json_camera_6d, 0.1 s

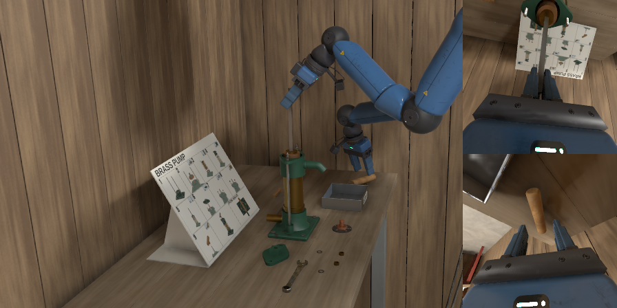R 473 54 2074, 34 83 43, -56 -19 81, 52. L 160 -148 1667, -54 72 43, -36 27 -89, 14. Base. Camera 1497, -6 -96 -27
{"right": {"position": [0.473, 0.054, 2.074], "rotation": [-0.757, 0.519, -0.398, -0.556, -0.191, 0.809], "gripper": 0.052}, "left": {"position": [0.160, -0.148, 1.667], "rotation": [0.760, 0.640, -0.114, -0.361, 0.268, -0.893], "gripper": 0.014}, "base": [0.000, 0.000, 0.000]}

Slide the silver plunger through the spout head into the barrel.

{"right": {"position": [0.473, 0.054, 2.074], "rotation": [-0.757, 0.519, -0.398, -0.556, -0.192, 0.809], "gripper": 0.052}, "left": {"position": [0.162, -0.126, 1.673], "rotation": [0.759, 0.641, -0.115, -0.361, 0.268, -0.893], "gripper": 0.000}, "base": [0.000, 0.000, 0.000]}
